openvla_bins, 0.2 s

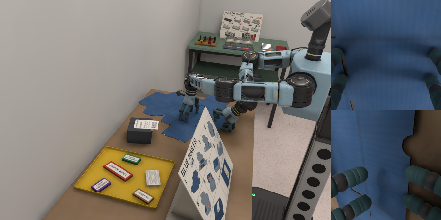R 280 75 1479, -52 51 68, 63 77 -9, 35, tips 19 -25 110, 19 26 111, -19 27 111, -19 -25 109. L 131 29 1550, -5 87 50, 58 -38 72, 101, tips 19 59 131, 19 -58 131, -19 -59 130, -19 60 131. Base. Camera 795, 4 -87 -49

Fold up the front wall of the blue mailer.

127 119 124 138 121 140 79 128 128 128 128 128 128 128 128 128 128 128 128 128 128 128 128 128 128 197 128 128 128 128 128 128 128 129 128 128 128 128 128 128 128
